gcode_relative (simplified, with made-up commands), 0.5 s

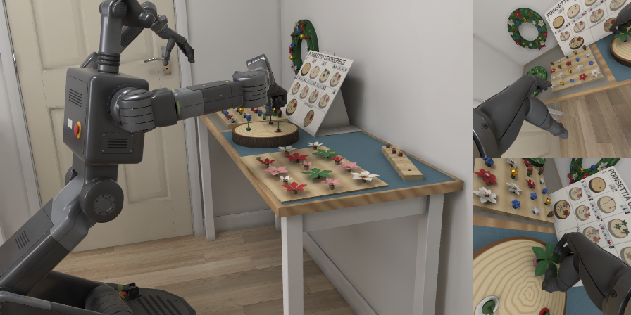R 675 28 73, 6 -10 -99, 83 55 -1, 26, tips 16 19 107, 16 74 108, 6 45 66, -10 41 59, -21 41 54. L 477 395 264, 0 0 -100, -100 0 0, 96, tips 15 12 123, 21 -106 124, 4 -106 125, -13 -107 122, -28 -104 102. Base. Camera -377 -1479 501, 48 82 -30, 85 -52 -5

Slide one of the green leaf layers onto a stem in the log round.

T1 G91 G1 X-0.7 Y0.2 Z-9.6 A0.0 B0.0 C0.0 S10.5
